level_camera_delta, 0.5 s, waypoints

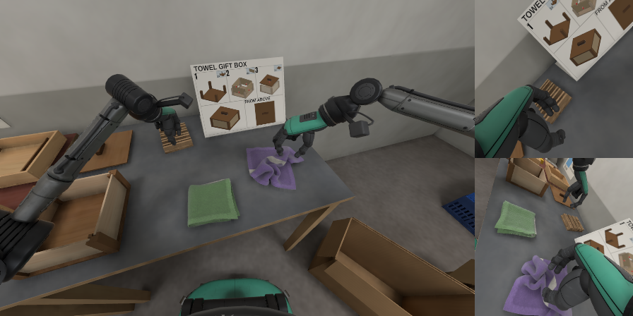R 160 342 336, -2 100 0, -96 -2 29, 33, tips 15 23 124, 24 70 125, 7 71 125, -10 40 66, -22 39 60. L -207 346 409, 0 100 -1, 10 -1 -100, 32, tips 15 -23 124, 23 -71 125, 6 -71 125, -10 -40 66, -21 -39 59. Base. Head -3 40. Camera 488, 0 74 67, 100 -1 0

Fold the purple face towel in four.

R569531577501565501499t500500500i501500500m500500501r500501500l501500500 L689504549500498500501t500500500i500500500m500500500r500500499l500501500 B500500500
